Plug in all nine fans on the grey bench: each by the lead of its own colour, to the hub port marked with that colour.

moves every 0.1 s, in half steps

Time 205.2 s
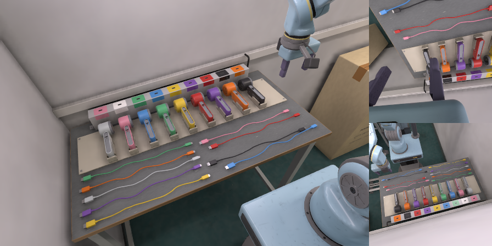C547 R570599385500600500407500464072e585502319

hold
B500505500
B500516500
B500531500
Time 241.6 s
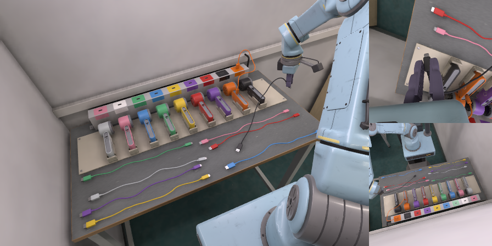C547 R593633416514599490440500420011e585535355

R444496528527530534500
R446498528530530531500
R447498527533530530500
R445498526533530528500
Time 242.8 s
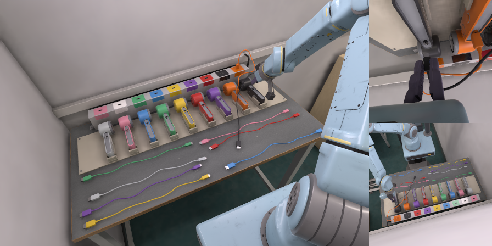C547 R564639431479582553407500463011e590535354

hold
hold
R500500500
R500502500
R501506498
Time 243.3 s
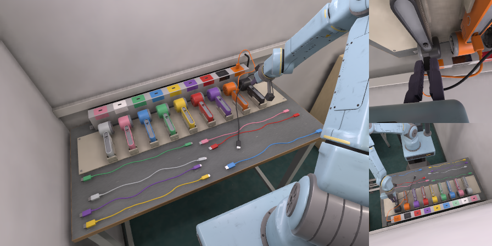C547 R564641431479582554407500463011e590536354

R500512496498500499500
R499514497
R500512500
R503510499
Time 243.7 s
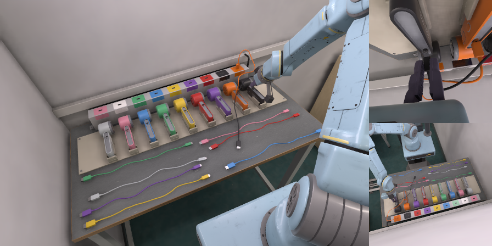C547 R564643430479582553407500463011e589537355

R501510498
R500514500
R500520500498500499500
R500528500
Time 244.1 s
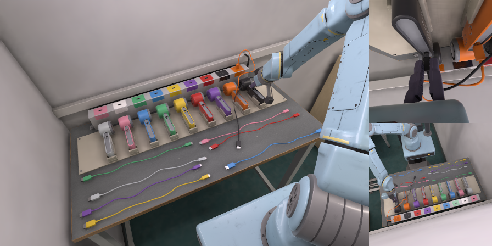C547 R564644430479582554407501463011e590538356

R500532500
R500528500
hold
R500514500
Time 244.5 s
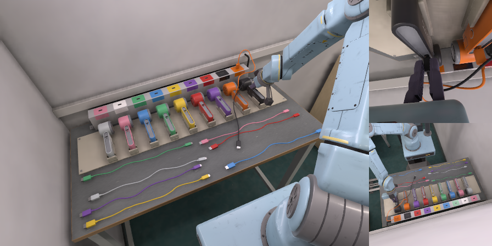C547 R564645430479581555407501462011e590539357

R500500500
R500496500
hold
hold
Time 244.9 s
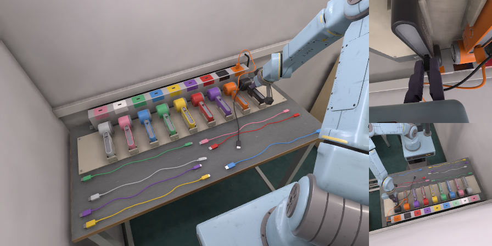C547 R564645430479582553407500463011e589538356

hold
hold
hold
R500496500
hold
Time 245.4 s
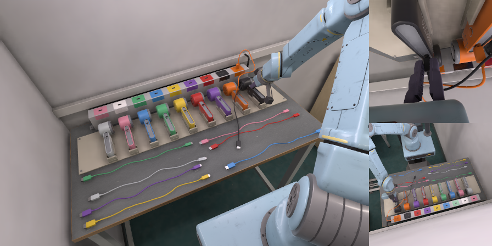C547 R564645430479582553407500463011e589538356

hold
hold
R500502500
R500506500500500500510
hold
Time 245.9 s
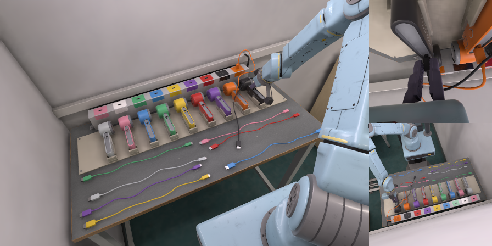C547 R564645430479583553407500463015e589538356

hold
hold
R501498498
R499488493
R498474484498500499500
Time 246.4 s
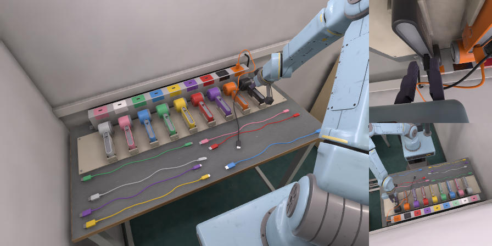C547 R564644430479582553407500463021e589537356

R500450471488500497500
R498434460477498497500
R486442448464496497500
R476458441452496499500
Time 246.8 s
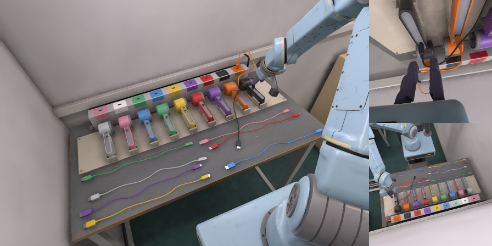C547 R563632421480590538408496462021e584527347

R470470439448494499500
R469474438448494499500
R469480438449494497500e477500507
R467484437448496494503
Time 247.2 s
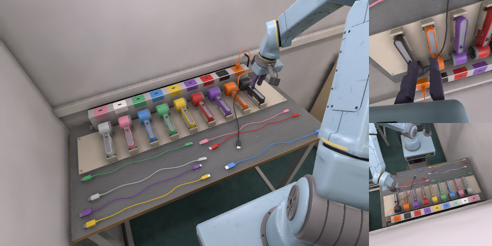C547 R557627409481598506409484463021e578524346

R469492436449498491503
R467498437451502487500
R468506440454506486500
R468512440455510482500
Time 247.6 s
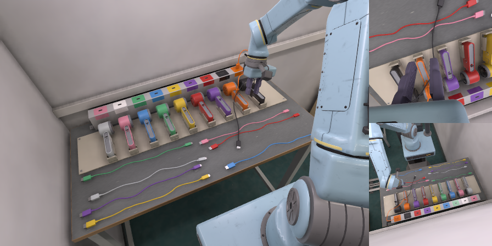C547 R549625394489594466406479472024e570526350

R471518443458514481500
R472522446459518479500
R473526448459522479500
R474530451460522482500
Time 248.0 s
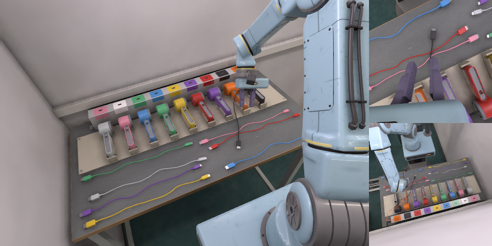C547 R543630382495580440401487491024e563532357

R475542452461522485500
R476554454463522486500
R481566463470520489500
R487570475478514495500
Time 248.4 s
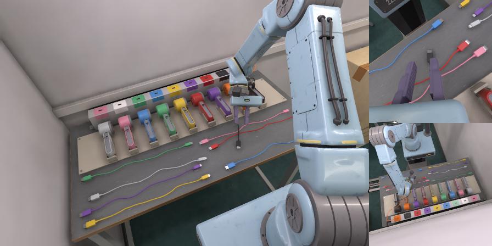C547 R538639373492563423400497508024e560544367

R493556486488508497500
R496538494
R498518499
hold
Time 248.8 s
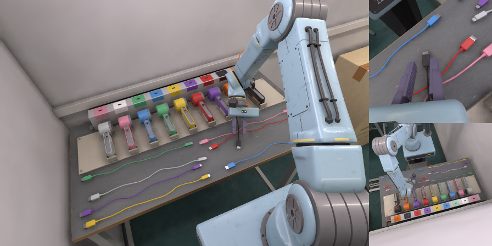C547 R537650370489557419401500514024e559552372

hold
hold
R501512492499504502500
R501524483499506502500
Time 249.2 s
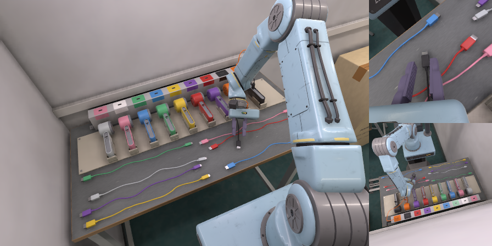C547 R537652369487557419401500515024e559553372

R502532481500506500500
R500532485500506500500e511520509
R500528491
R501520498
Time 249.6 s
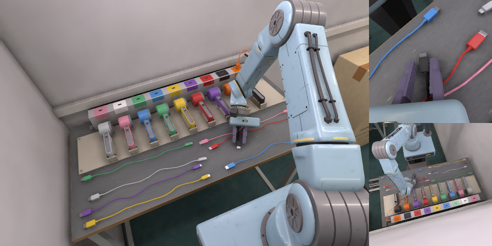C547 R537659366484557419402499518024e561557374

R500510500
hold
R500504500500500500476
hold
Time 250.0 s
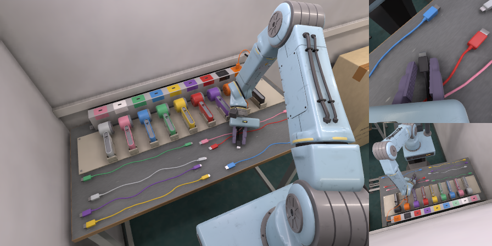C547 R537659366485557419402500519021e561558375

hold
R497504501502500501500
hold
hold
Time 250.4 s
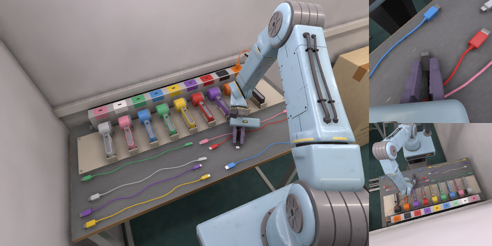C547 R537659366485557419402500519015e561558375

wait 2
R497492501
R497478503
R498454510505498498500
R499438522511496494500
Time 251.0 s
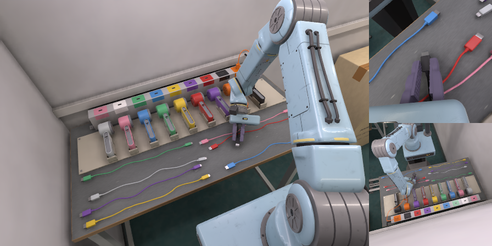C547 R537654367485558420402500518015e561553372

R499434541518492488500
R498438558527488484500
R495446570534484482500
R494450576537482481500
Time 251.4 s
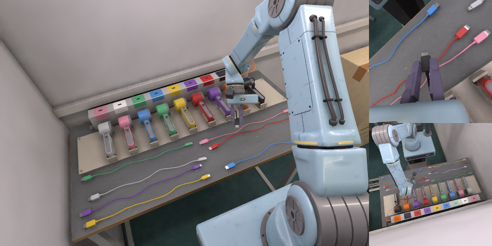C547 R536640379499574433401508510015e554540364

R497454580539480482500
R496454582540478483500
R496456583543478486500
R495462585545476492500
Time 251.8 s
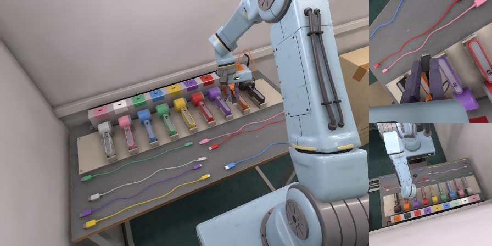C547 R535630397518590459402519499015e546533358

R496468588545474498500
R496474588545474502500
R498482589545476507500e512488492
R497488591543476512500
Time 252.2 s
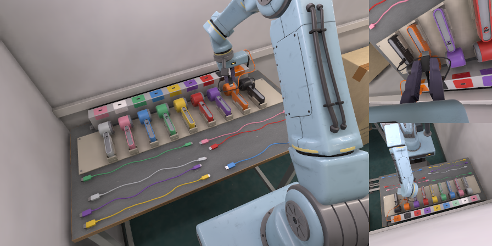C547 R534624417522598496403521486015e545530354

R498496589542476519500
R497500586542476523500
R498504584540478524500
R497510584538480528500
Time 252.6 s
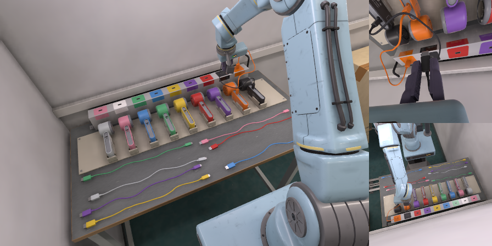C547 R534623436505596528404512474015e552531356

R496516582535482529500
R499518576533484528500
R499534556525488522500
R502546536515494515500
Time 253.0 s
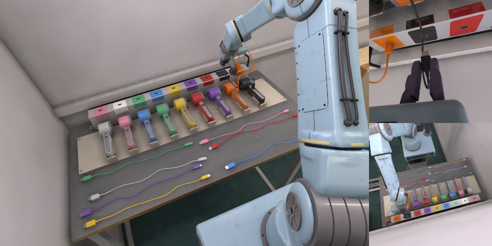C547 R533627452483586548407502464015e563538363

R501542518508496508500
R499528506503498503500
R498514499
R501506498
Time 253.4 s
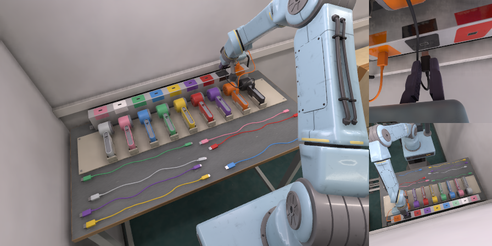C547 R533634454479584551407499463015e566543366

hold
hold
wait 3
R500502500
hold
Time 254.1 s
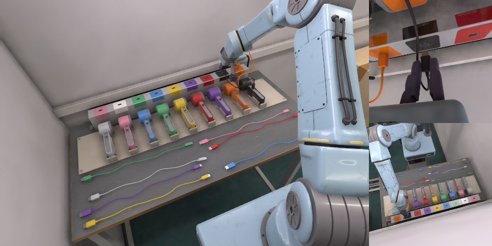C547 R533634454479584551407499463015e566543366

hold
hold
R499506502501502498500
R498512504
R497512501501500498500
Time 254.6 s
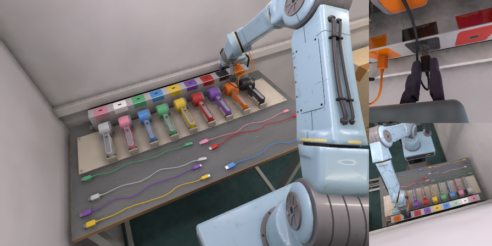C547 R533635454480584551407500463015e564544367

R502510501
R500510500
R500512500
R500516500
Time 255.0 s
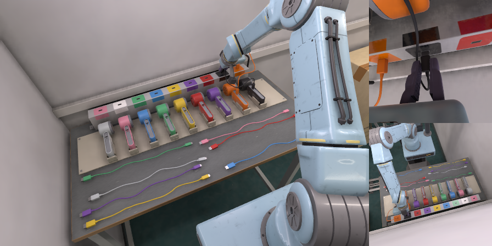C547 R533637454480584551407501463015e563544367

R500524500498500499500
R499530502496500498500
R499534502
R501528503499500502500
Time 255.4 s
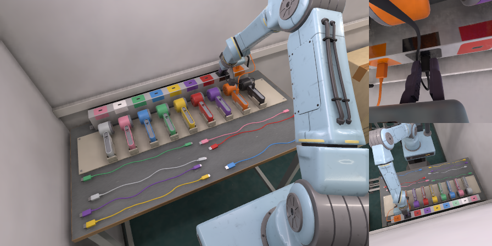C547 R533639454481583552407502463015e562545368

R502524501501500503500
R502512501497502501500
R499500502494502499500
R499496502494500499500
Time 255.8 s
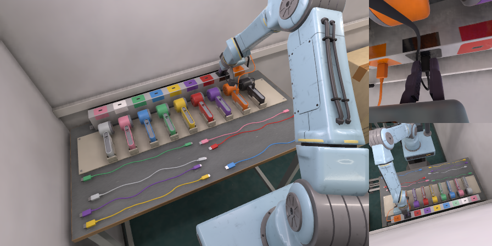C547 R533639454481583552407501463015e563545368

hold
R502496501500500500500
hold
R500496500500500500510
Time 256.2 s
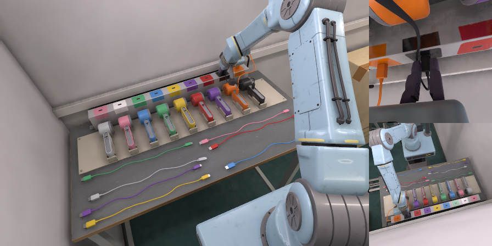C547 R533639454481584550407501463015e563545368

hold
hold
R502500501
R502500501
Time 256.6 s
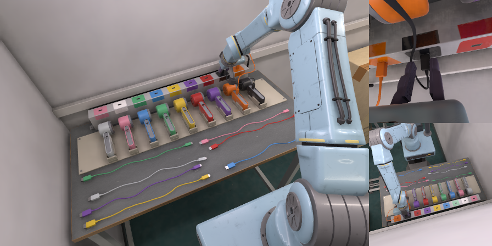C547 R533639454481584551407501463025e563545368

R501490494
R500474489498500499500
R501450483493500497500
R504430482487500494500
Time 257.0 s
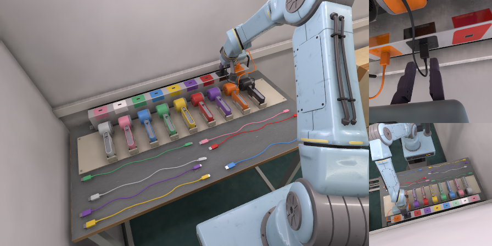C547 R533631452482586547407501463025e564541365

R508416482484500493500
R510410478482500492500
R515408472475494491500
R522414466467488490500
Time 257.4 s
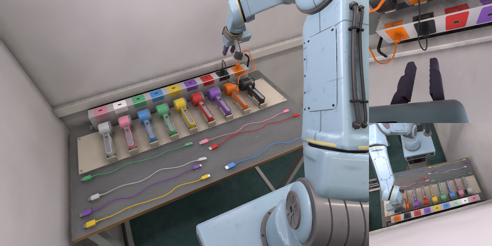C547 R536611446487594532408501461025e565533358

R533446464461480489500e519504502
R539480461458472490500
R546506461457468489500
R546520461457464488500
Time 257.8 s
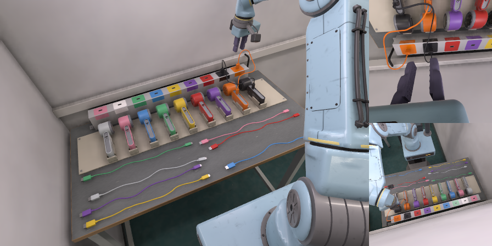C547 R544606438491600504416494446025e568535360

R545526463458462486500
R549528463460462482500
R548528462461462478500
R548528460465460476500
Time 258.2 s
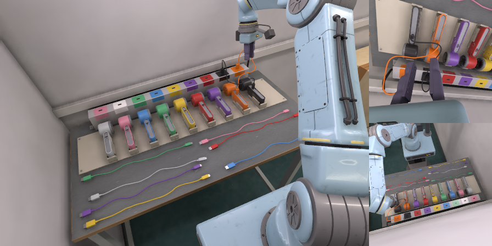C547 R555612429510595470435484426025e566543366

R551528459468456475500
R554530458473454473497
R556532457478454471500
R557530455483454469500
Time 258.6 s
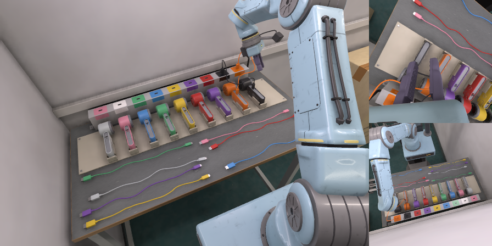C547 R566617421537584461456479413022e562543367

R561530453490452469500
R563532452496450470500e503464473
R566534450503450473500e512462468
R566534451509450475500e514462464
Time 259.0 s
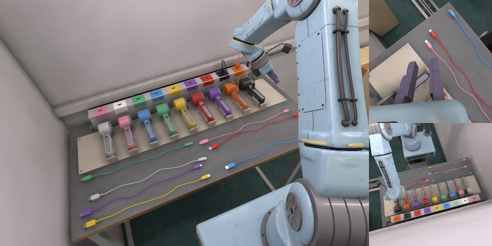C547 R581625409569570481490483402022e562536361

R564534450515452481500
R564538450518454484500
R563548452517456486500
R557560455516460488500e501504507
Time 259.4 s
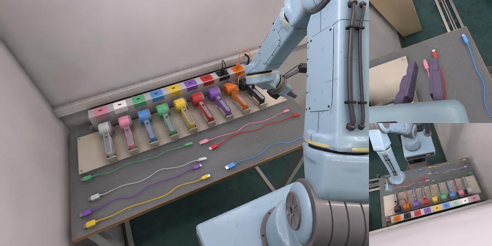C547 R595635398578561516524495403022e565530355

R541570466514470493500e499528528
R528574475511478496500
R516562488505486498500
R506542496
